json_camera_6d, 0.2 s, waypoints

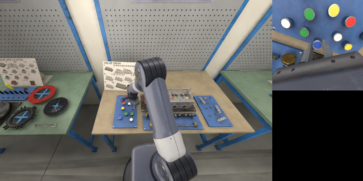R -25 139 843, 0 68 74, -64 -57 52, 29. Base. Head 0 48. Camera 778, 0 -67 -74
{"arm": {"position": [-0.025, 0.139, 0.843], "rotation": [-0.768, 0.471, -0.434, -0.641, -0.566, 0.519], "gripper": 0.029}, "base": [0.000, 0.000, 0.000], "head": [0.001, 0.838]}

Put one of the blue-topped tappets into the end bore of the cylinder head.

{"arm": {"position": [-0.006, 0.103, 0.818], "rotation": [-0.817, 0.424, -0.391, -0.577, -0.602, 0.552], "gripper": 0.023}, "base": [0.000, 0.000, 0.000], "head": [0.000, 0.837]}
